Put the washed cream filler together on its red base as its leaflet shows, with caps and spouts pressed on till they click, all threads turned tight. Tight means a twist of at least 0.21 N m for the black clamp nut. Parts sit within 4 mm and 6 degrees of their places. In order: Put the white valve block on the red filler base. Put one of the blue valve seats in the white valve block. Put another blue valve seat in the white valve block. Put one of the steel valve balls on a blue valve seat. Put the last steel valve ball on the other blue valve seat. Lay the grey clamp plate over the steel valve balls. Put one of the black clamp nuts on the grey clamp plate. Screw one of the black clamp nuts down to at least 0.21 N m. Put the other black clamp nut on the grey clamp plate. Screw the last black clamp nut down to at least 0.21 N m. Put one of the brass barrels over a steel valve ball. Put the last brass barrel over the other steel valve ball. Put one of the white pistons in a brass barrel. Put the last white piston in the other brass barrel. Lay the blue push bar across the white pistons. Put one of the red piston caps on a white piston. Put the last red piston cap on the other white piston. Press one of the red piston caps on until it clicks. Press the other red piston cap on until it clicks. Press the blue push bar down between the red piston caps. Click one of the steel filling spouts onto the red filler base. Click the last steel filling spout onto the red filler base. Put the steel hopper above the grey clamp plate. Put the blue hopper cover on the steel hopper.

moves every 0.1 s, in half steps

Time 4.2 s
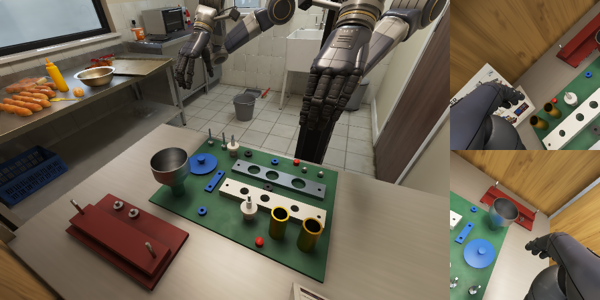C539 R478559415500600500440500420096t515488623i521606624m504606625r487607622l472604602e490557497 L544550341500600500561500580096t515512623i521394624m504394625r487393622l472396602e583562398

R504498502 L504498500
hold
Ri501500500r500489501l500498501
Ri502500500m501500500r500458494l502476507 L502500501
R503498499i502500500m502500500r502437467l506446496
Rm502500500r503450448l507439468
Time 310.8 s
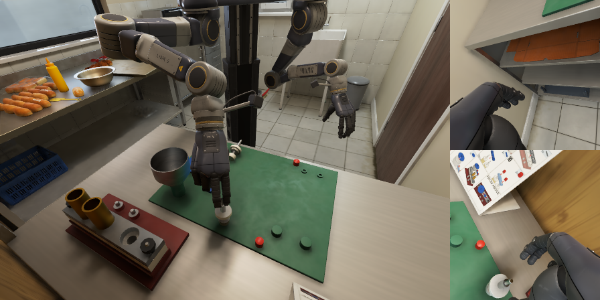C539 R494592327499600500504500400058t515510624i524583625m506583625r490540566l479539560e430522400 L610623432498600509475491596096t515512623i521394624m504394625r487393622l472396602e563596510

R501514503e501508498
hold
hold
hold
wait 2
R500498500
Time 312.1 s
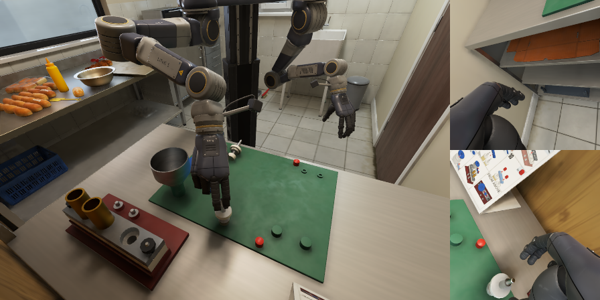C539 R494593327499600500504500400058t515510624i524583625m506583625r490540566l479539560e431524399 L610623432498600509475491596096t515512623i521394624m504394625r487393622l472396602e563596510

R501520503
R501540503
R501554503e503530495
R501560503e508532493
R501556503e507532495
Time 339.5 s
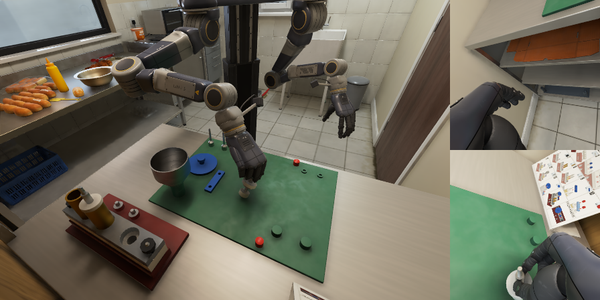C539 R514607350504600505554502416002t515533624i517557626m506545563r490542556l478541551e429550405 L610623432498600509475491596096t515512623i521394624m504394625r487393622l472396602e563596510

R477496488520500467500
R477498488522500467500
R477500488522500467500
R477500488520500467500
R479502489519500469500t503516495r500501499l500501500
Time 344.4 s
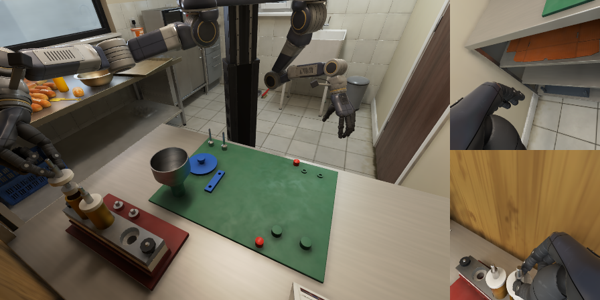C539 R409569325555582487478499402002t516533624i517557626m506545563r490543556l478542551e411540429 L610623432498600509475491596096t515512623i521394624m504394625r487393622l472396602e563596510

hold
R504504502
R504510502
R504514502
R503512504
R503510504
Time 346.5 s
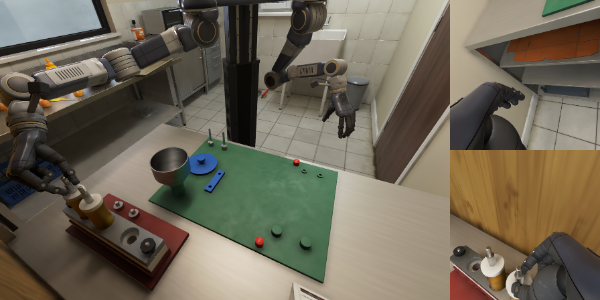C539 R409582325555582487478499402007t517530625i516560626m506545563r490543556l478542551e412548430 L610623432498600509475491596096t515512623i521394624m504394625r487393622l472396602e563596510

Rt499492499i499510499m500500502r500498504l501498503
Rt499495499m500499507r500499504l500499503
Rt499498500m500499505r500498507l500499504
Ri500502500
Rt499501500m500499504r500500504l501498504
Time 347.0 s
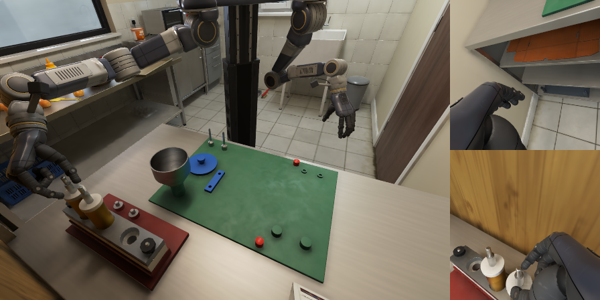C539 R409582325555582487478499402016t516525625i515569625m507543569r490540563l478540556e412548430 L610623432498600509475491596096t515512623i521394624m504394625r487393622l472396602e563596510

Rr500500502
Rr500500502l501499503
Rm500500502r500500502
Rm500501502
R501496503
R501488503
R503474504e496484503
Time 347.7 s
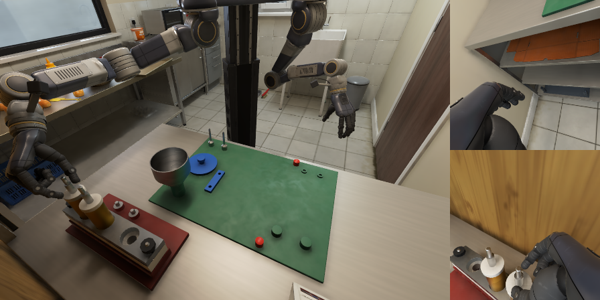C539 R409581325555582487478499402016t515525624i515569625m507543574r490541566l479539559e412547430 L610623432498600509475491596096t515512623i521394624m504394625r487393622l472396602e563596510

R503456504e494474503
R501446503e495470502
R503454504
R503466504
R501484503
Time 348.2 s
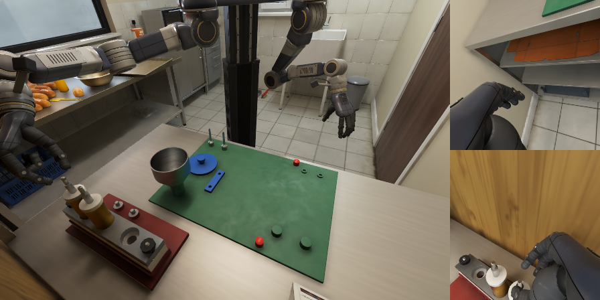C539 R409571325555582487478499402016t515525624i515569625m507543574r490541566l479539559e411541430 L610623432498600509475491596096t515512623i521394624m504394625r487393622l472396602e563596510

hold
hold
hold
Rt500499501i500501501m500500501
Rt500491502i501510502m499501512
Rt500478502i503523502m498513534
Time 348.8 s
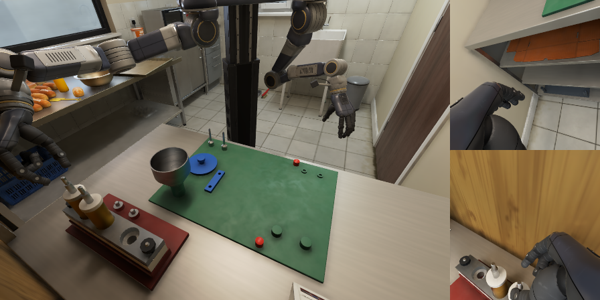C539 R409570325555582487478499402020t515523625i516572627m506543577r490541566l479539559e411541430 L610623432498600509475491596096t515512623i521394624m504394625r487393622l472396602e563596510

Rt500469499i506531499m498539546
Rt500472497i506524497m500557537
Ri505514497m502544516
Rm502527502
Rm501511499
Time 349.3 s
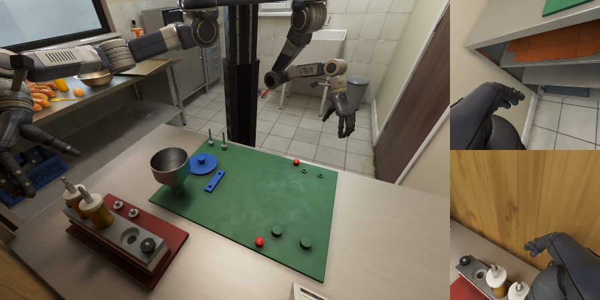C539 R409570325555582487478499402096t515488623i523604625m506603626r490541566l479539559e411541430 L610623432498600509475491596096t515512623i521394624m504394625r487393622l472396602e563596510

hold
hold
R505484503497498501500t500506502i500497501m500498500
R512474507498496504500t500515502i500489501m500489500
R533472518495486509500t500515501i500489500m500488500
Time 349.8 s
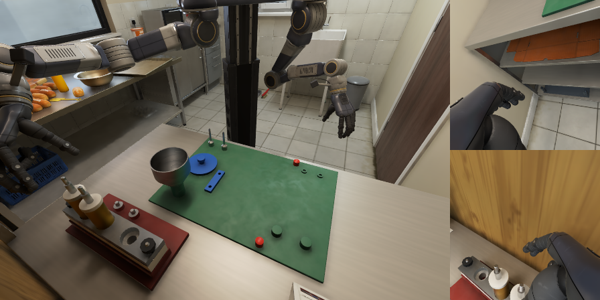C539 R411566326554583488481498402084t515498625i523596626m506599625r490541566l479539559e410540430 L610623432498600509475491596096t515512623i521394624m504394625r487393622l472396602e563596510

R556478528493476512500i501491499m500489500
R566488533493472517500t500507499i501491499m500488500e491500525
R570498535492470519500t500511500i500488500m500488500e493506526
R572504534492468519500t500513500i500487500m500488500e496510520
R572506534492468519500t500511500i500488500m500488500e498512517
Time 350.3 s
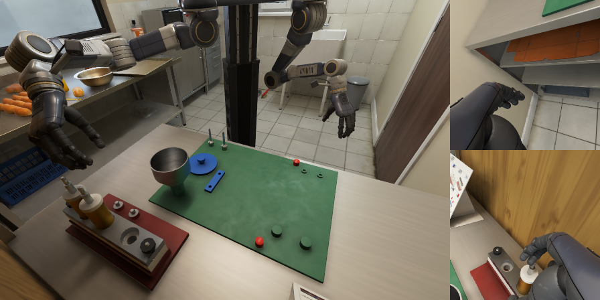C539 R428566334542591495510490401050t515515625i524579625m506580626r490541566l479539559e408542437 L610623432498600509475491596096t515512623i521394624m504394625r487393622l472396602e563596510

R571506533491468516500t500500499i500499500m500499500e498508517
R571508533491468516500t500505499i500497500m500496499r500500498l500500499
R570508535492470519500t500503500i500498500m500497500r500499500l500500501
R571508536492470519500i500496500m500495500l500500501
R572508534493468517500t500502500m500498500r500500501e500500500
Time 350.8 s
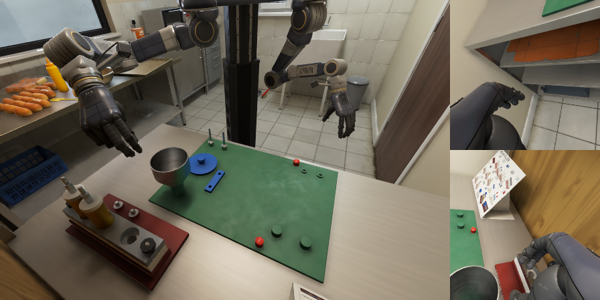C539 R447568344527596498540487409039t515520624i524574625m506574625r490540566l478539560e408544440 L610623432498600509475491596096t515512623i521394624m504394625r487393622l472396602e563596510

R572508534493468517500t500509499i499495499m500496499r500501498l501501498e499498502
R572508534492468519500t500501500i499500500m500499500r500501500l501500500e500502500
R571510536492470519500t500498500i500501500r500500501e501500494
R571514536493470517500m500502501l500500501e501502494
R571520536491468516500m500501500e504502488
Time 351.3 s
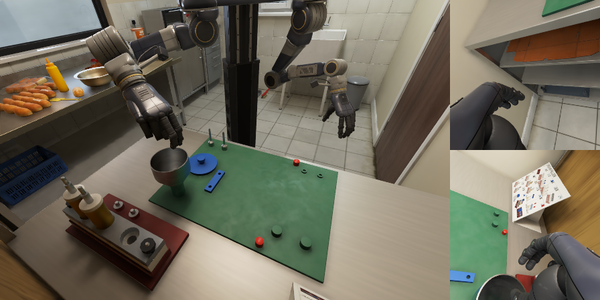C539 R466572352511599496567490426037t515521624i523573625m506573625r490540566l479539560e408544439 L610623432498600509475491596096t515512623i521394624m504394625r487393622l472396602e563596510

R571532536491468516500e505506487
R570542535493470517500e504506484
R564554532493474517500
R555562529494476515500
R544570524494480511500
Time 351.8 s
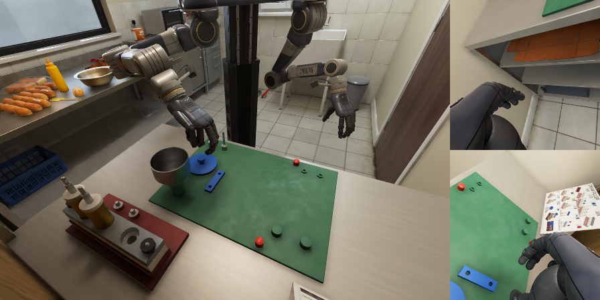C539 R482587360497600491584497446038t515520624i523573625m506573625r490540566l479539560e410547435 L610623432498600509475491596096t515512623i521394624m504394625r487393622l472396602e563596510

R533574518496486507500e509528496
R524576515497490505500
R517576511497492505500
R510574507
R505568503
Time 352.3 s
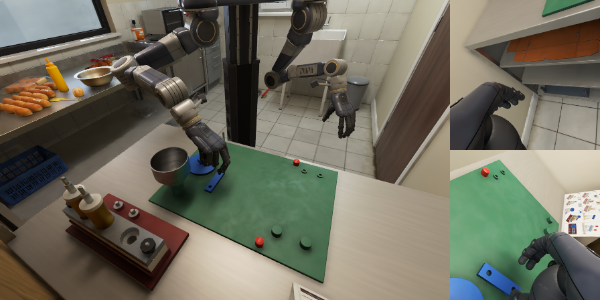C539 R487608363494599489588500453038t515520624i523573625m506573625r490540566l479539560e413556435 L610623432498600509475491596096t515512623i521394624m504394625r487393622l472396602e563596510

R502552501
R501534503
R499514502
R501502503
R501498503
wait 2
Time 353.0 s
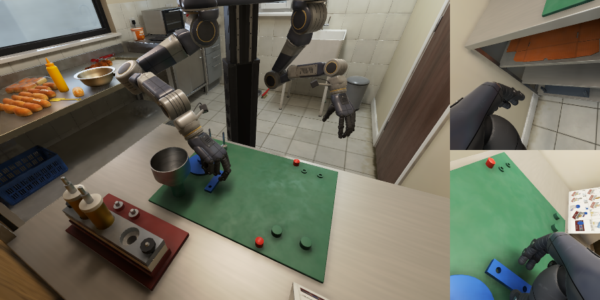C539 R487614363494599488588500453038t515520624i523573625m506573625r490540566l479539560e415561437 L610623432498600509475491596096t515512623i521394624m504394625r487393622l472396602e563596510

hold
hold
R499498502
Re497492496
hold
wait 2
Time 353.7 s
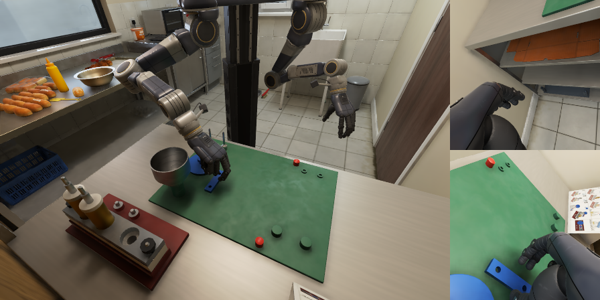C539 R487614363494599488588500453038t515520624i523573625m506573625r490540566l479539560e414560436 L610623432498600509475491596096t515512623i521394624m504394625r487393622l472396602e563596510

R502512501
R501524503
R503528504
R501524503
R501514503
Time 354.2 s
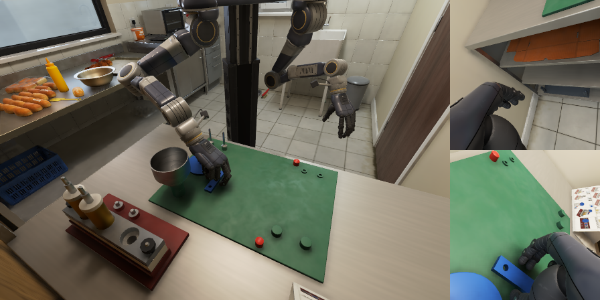C539 R487620363494599489588500453038t515520624i523573625m506573625r490540566l479539560e416563437 L610623432498600509475491596096t515512623i521394624m504394625r487393622l472396602e563596510

hold
hold
Rt500504500i500497500m500496500
Rt500511500i500489500m500488500
Rt500511500m500488500
Rt500502500i500497500m500499500
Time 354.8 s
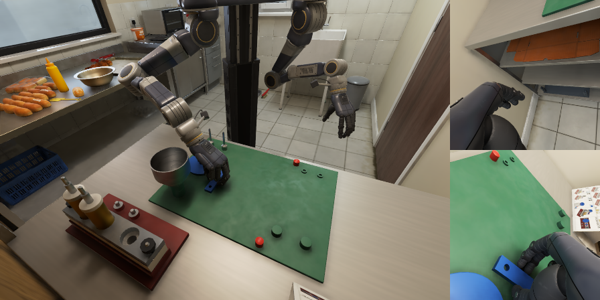C539 R487620363494599488588500453022t515528624i524565625m506564626r490540566l479539560e416563437 L610623432498600509475491596096t515512623i521394624m504394625r487393622l472396602e563596510

Rt500504499i500500499m500499499r500500499l500500499
Rt501510497i500498499m500496498r500500497l500500497
Rt501513497i499496499m500494498
Rt501511497i499495499r500500497l501500497
Rt501511497i499494498m499493497r500500497l501501498
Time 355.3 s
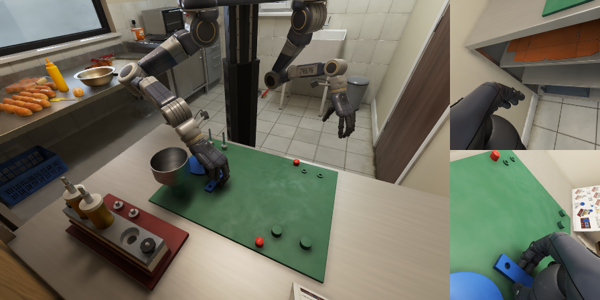C539 R487621363494599488588500453020t515530624i523565625m507565625r490540563l479539557e416563437 L610623432498600509475491596096t515512623i521394624m504394625r487393622l472396602e563596510

Rt501511497i499493498m499492497l501501498
Rr500500497l500500498
Ri500494499m500493498l500500498
R502486501t500512497r500501497l500500498
R502470501
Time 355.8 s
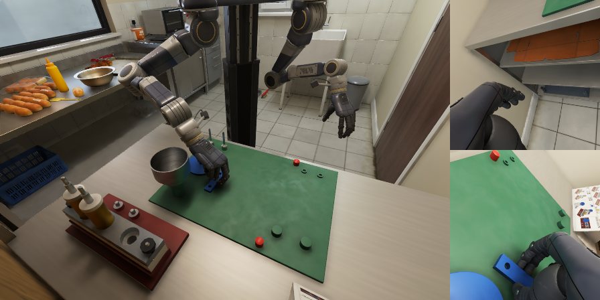C539 R487620363494599488588500453019t515530624i524565625m506564625r490540559l479540553e416563437 L610623432498600509475491596096t515512623i521394624m504394625r487393622l472396602e563596510

R501446503r500501498l500501498
R499424502
R498412499r500501498e485454485
R497410496500502500500e487452482
R494410494500506500500e489452483
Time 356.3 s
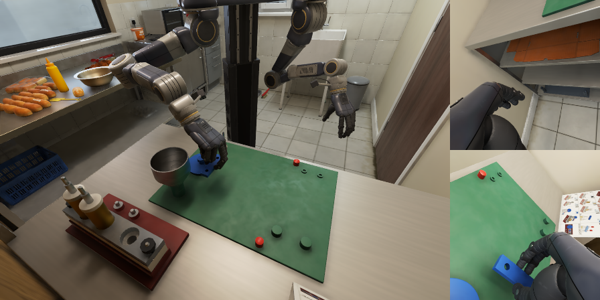C539 R486600362494599488588500452019t515530624i524564625m506564625r490542556l478541551e412553434 L610623432498600509475491596096t515512623i521394624m504394625r487393622l472396602e563596510

R493410492500508500500r499501499l500501499e491452484
R487408486500512500500e493450483
R482410479500516500500e492448485
R473418470500522500500
R466426461502528501500
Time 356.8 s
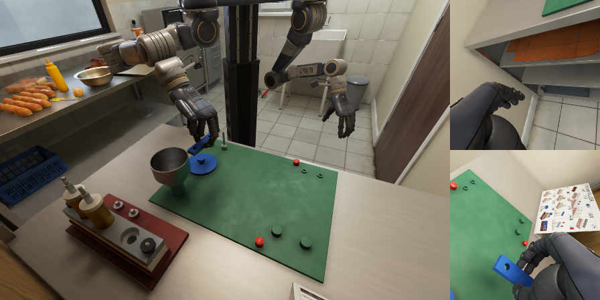C539 R481576357492599489580500441019t515530624i524564625m506564625r490543556l478542551e410540430 L610623432498600509475491596096t515512623i521394624m504394625r487393622l472396602e563596510

R460444451500534500500
R456464447500536500500
R455482449500536500500e501472489
R452492449500538500500 Le500498500
R450496453500538500500
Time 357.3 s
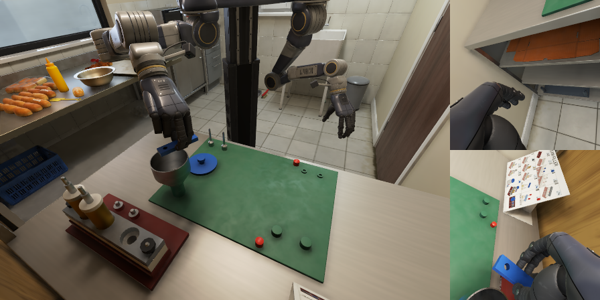C539 R469568342490599494556501417019t515530624i524564625m506564625r490543556l478542551e411531426 L610623432498600509475491596096t515512623i521394624m504394625r487393622l472396602e563597510

R448496456499536502500
R447498463499536502500
R445494463499538502500
R443494467500538500500
R440494472500538500500
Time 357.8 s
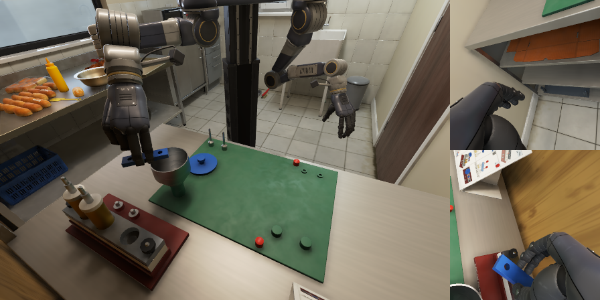C539 R454567331488599498524501403019t515530624i524564625m506564625r490543556l478542551e412528423 L610623432498600509475491596096t515512623i521394624m504394625r487393622l472396602e563596510

R438494476501538503500e505486491
R436494479501536503500e505484491
R434494483499536502500e504486493
R432496486499538502500e505488491
R432496486500538500500e506484492
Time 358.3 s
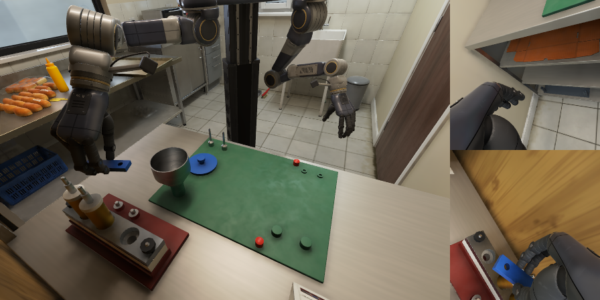C539 R435566325487599504488502401019t515530624i524564625m506564625r490543556l478542551e413524421 L610623432498600509475491596096t515512623i521394624m504394625r487393622l472396602e563595511

R432496486500536500500e508488489 Le502508496
R432496486501536503500
R436502488501534503500
R455512494499524502500
R476516498499514502500
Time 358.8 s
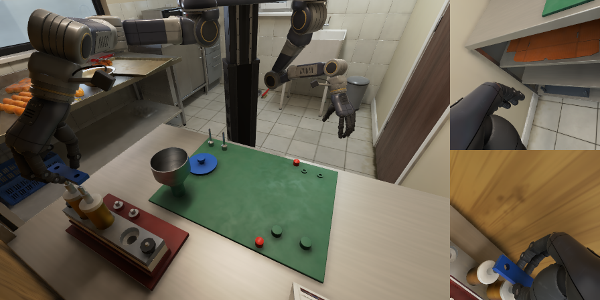C539 R418567322489599508458503409019t515530624i524564625m506564625r490543556l478542551e415523418 L610623432498600509475491596096t515512623i521394624m504394625r487393622l472396602e563596510

R493510501
hold
hold
hold
R501504503496502500500
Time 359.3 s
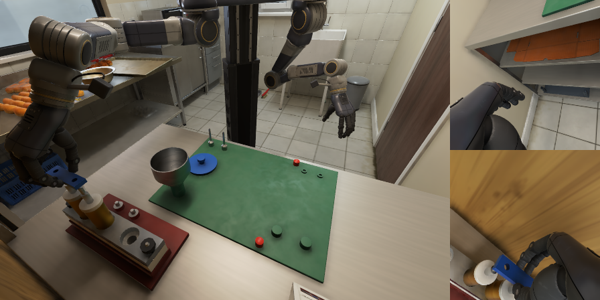C539 R417569321488599508456502410019t515530624i524564625m506564625r490543556l478542551e415524418 L610623432498600509475491596096t515512623i521394624m504394625r487393622l472396602e563596510

R503508504494506499500
R503510504494506499500
R504510502
R501510503
R501506503
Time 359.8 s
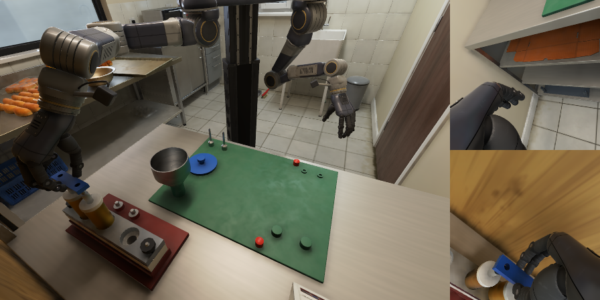C539 R417572321489599505453499412019t515530624i524564625m506564625r490543556l478542551e415526419 L610623432498600509475491596096t515512623i521394624m504394625r487393622l472396602e563596510

Rt502513496r500501500
hold
hold
hold
R502506501e501500498
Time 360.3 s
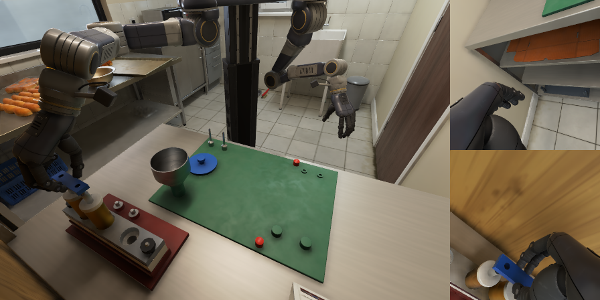C539 R417573321489599505453499412019t516530624i524564625m506564625r490543556l478542551e415526419 L610623432498600509475491596096t515512623i521394624m504394625r487393622l472396602e563596510

R502516501e501502498
R503518504
R503514504t500509498i499496499m500495498
R501506503t500503499i500499499m500498499
Rt500499500i500501500m500501500
Rt500498500i500502500m500502500
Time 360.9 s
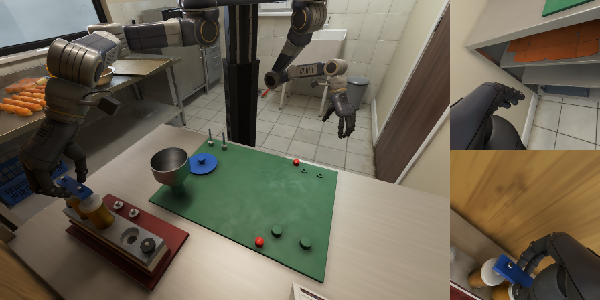C539 R417576321489599505453499412021t515529624i524565625m506565625r490543556l478542551e415528419 L610623432498600509475491596096t515512623i521394624m504394625r487393622l472396602e563596510

Rt500497500i500503500m500503500
Rt500496500i500504500m500504500
Rt500493500i500506500m500507500r500498504l500498504
Rr500499503l500499503
Rr500498507l501498506
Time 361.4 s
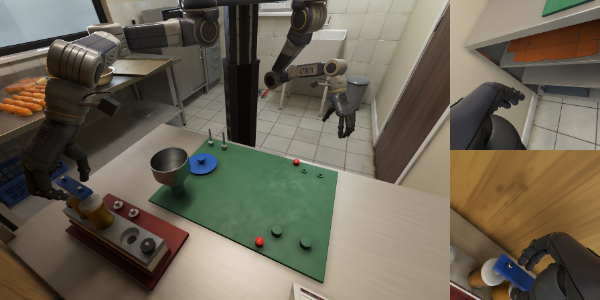C539 R417577321489599505453499412035t515522624i524572625m506572625r490542559l478541553e415528419 L610623432498600509475491596096t515512623i521394624m504394625r487393622l472396602e563596510

Rr500499504l501500503
Rr500500504l500500503
Rr500500502l500500502
Rr500500502
Rr500500502
Rr500500502l501500501
Rr500499501
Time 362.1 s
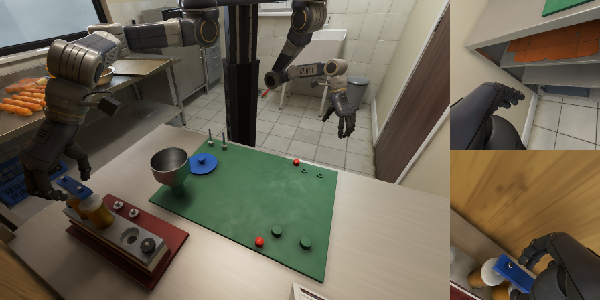C539 R417577321489599505453499412038t515520624i524573625m506573625r490541566l478540559e415528419 L610623432498600509475491596096t515512623i521394624m504394625r487393622l472396602e563596510

R501490503r500499501
R503482504l500499501
R503478504
R503478504
R501486503
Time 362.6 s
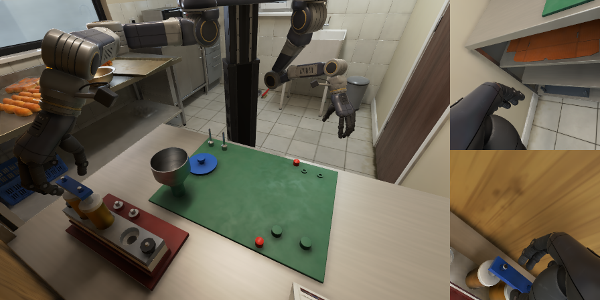C539 R417572321489599505453499412038t515520624i524573625m506573625r490540566l478539560e415526419 L610623432498600509475491596096t515512623i521394624m504394625r487393622l472396602e563596510

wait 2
Ri500501500
Rt499496501i499505501m500496498
Rt500487502i497516502m499483487
Rt500476501i496525501m499472467
Rt500473498i494526497m500477459
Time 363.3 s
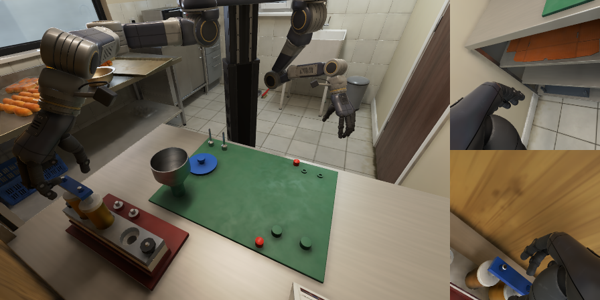C539 R417572321489599505453499412050t515507626i521590627m505554610r490540566l478539560e415526419 L610623432498600509475491596096t515512623i521394624m504394625r487393622l472396602e563596510

Rt500481497i494516496m501489466
Rm501497485
Rt500496499m500499494
Rm500500497
hold
R504496502t500504501i499497500
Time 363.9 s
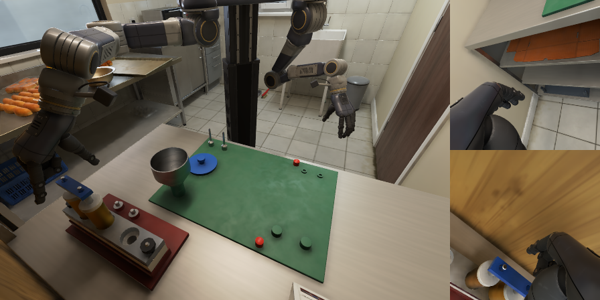C539 R417572321489599505453499412070t515488623i515601625m506543575r490540566l478539560e415526419 L610623432498600509475491596096t515512623i521394624m504394625r487393622l472396602e563596510

R511494501t500512501i499489500
R522492501498498499500t500512501i500490500
R547502498498492499500t500513500
R571518495499488497500t500512500i500492499e510506481
R591530492499486497500t500513500i500489500e514506478
